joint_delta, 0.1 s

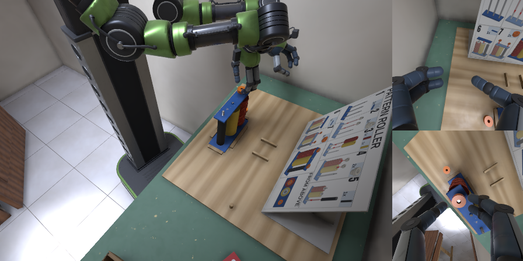R joints -46 29 69 39 -114 74, 402 204 204, 0 0 -100, 96 -29 0, 38, tips 0 -28 145, 12 27 147, -12 27 147. L joints 48 -12 105 57 -86 39, 457 418 171, 68 18 -71, 25 -97 0, 46, tips 0 32 129, 12 -31 131, -12 -31 131. Torso joints 834. Base. Camera 737 -282 687, -48 40 -78, 67 74 -4

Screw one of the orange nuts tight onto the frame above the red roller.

R499505465485507454500t500500500i500499500m500500500 L500500500500500500499t500500500i500500500m500500500 B500500500
